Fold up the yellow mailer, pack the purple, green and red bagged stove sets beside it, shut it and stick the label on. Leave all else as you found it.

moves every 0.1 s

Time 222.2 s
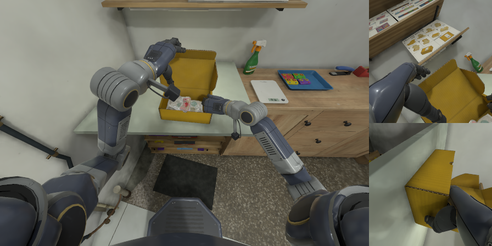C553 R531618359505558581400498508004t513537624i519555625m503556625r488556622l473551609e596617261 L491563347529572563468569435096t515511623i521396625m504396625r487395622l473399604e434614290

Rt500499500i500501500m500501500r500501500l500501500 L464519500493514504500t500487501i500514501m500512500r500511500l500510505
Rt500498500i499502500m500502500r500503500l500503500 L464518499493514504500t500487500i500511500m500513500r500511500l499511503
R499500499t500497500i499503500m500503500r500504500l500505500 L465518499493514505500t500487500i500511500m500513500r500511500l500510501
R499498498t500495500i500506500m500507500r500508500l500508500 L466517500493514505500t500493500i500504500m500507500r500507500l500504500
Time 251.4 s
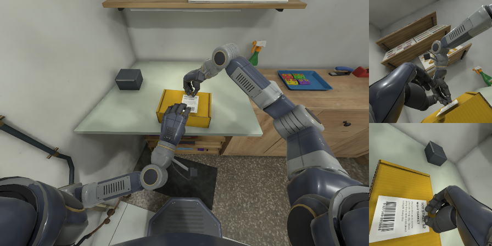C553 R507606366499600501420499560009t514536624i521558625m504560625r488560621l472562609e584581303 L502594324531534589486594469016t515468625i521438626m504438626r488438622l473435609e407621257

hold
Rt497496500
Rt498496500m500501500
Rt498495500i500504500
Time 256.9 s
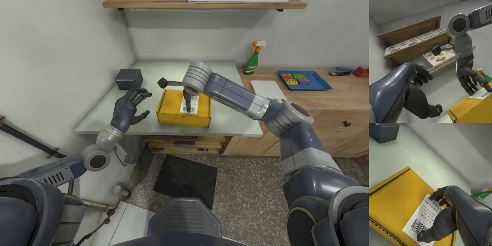C553 R504607354500600503498497600081t515502625i521593626m503601625r488593621l472594607e577580306 L465589332546534582481594472062t515492624i521415626m504414625r487414622l473415610e375578239

Rt501521500i500490501m501490501r500499500l500499500
Rt501508499i500498500r500504500l500504499
Rt500499500i500502500m500501500
Rt500494500i500505500m500502500
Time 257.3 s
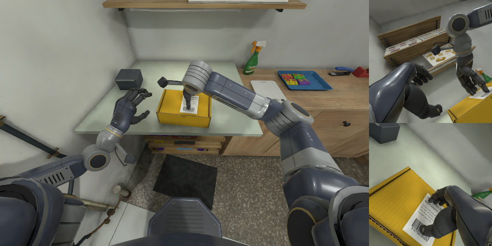C553 R503606354500600503498497600060t515514625i521586626m504591625r487596622l472597606e577580307 L465589332546534582481594472062t515492624i521415626m504414625r487414622l473415610e375578240

Rt500492500i500506500m500503500
Rt500490500i500507500m500503500
Rt500489500i500507499
R501509498t500489499i500504499
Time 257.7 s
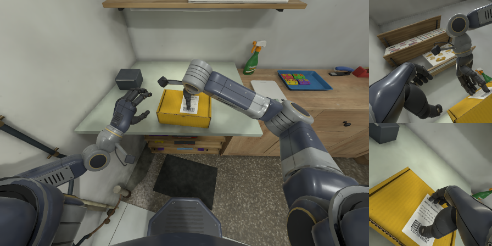C553 R504606354499600502498498600067t515511626i521592626m504593625r487597621l472597606e577580306 L465589332546534582481594472062t515492624i521415626m504414625r487414622l473415610e375578239

Rt500489499m500503500
Ri500502500
hold
Rt500494500
hold
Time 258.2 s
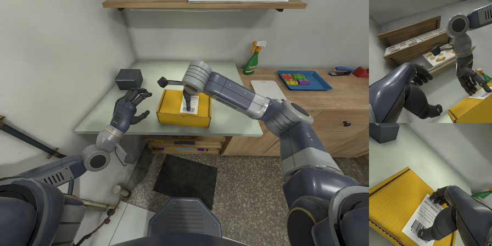C553 R504606354500600503498497600076t515504625i521595626m504593625r487597621l472597606e577580306 L465589332546534582481594472062t515492624i521415626m504414625r487414622l473415610e375578239

hold
Rt500495499m500503501
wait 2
R501508498499500500500
hold
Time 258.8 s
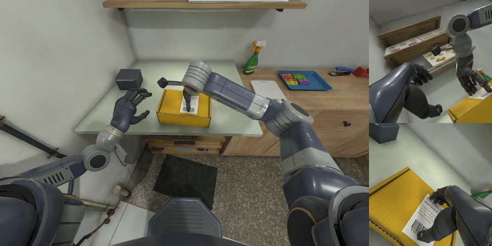C553 R504607354500600503498497600079t515500625i521596626m504593624r487597621l472597606e577580306 L465589332546534582481594472062t515492624i521415626m504414625r487414622l473415610e375578239

hold
R501495498
R503482497
R513474492501498501500t500498500i500501500l500499501
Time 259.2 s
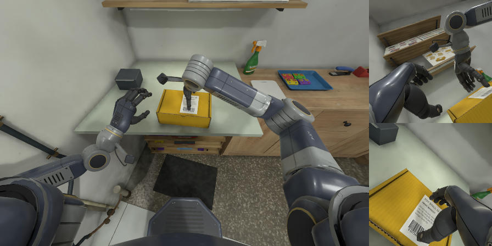C553 R504602353500600502497498600083t515499625i521596626m504596625r487597621l472597606e577579306 L465589332546534582481594471062t515492624i521415626m504414625r487414622l473415610e375578239

R524476483503496501500e527493491
R537480476506494501500l501500500
R546483471507492501500l500501500
R550486469506491501500
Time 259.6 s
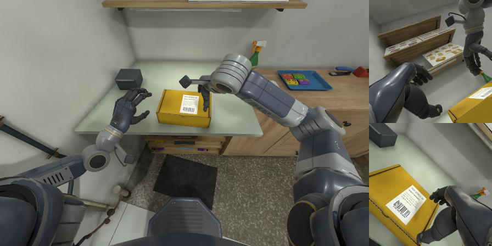C553 R521593343498599511488488599085t515497625i521597626m504596625r487597621l472597606e593579299 L465589331546534582481594472062t515492624i521415626m504414625r487414622l473415610e375578239

R550486469506491501500e548513456
R550486469506492501500e545515449
R550486469506492501500e539519442
R550486469506491501500e531523436
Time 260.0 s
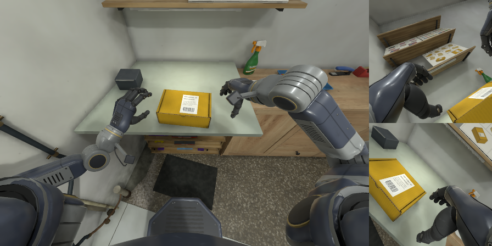C553 R542587330494598521476479595085t515497625i521597626m504596625r487597621l472596606e612586277 L465589332546534582481594472062t515492624i521415626m504414625r487414622l473415610e375578239

R546487471506491501500e521524438
R529492482504495500500
R510497494
hold
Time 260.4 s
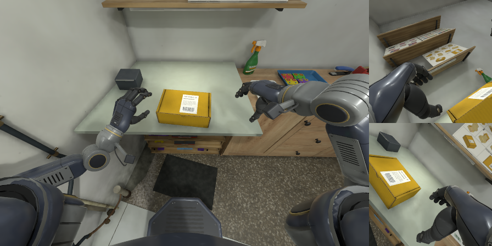C553 R552584324492596525470474592085t515497625i521597626m504596625r487597621l472596606e617592260 L465589332546534582481594472062t515492624i521415626m504414625r487414622l473415610e374578239

hold
hold
hold
hold
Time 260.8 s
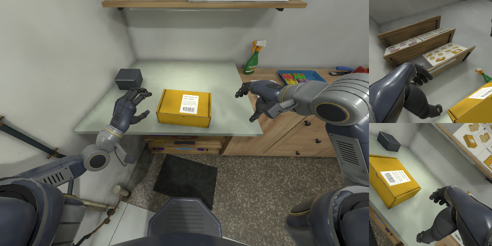C553 R552584324492597525470474592085t515497625i521597626m504596625r487597621l472596606e617592260 L465589332546534582481594472062t515492624i521415626m504414625r487414622l473415610e375578239

hold
hold
hold
hold
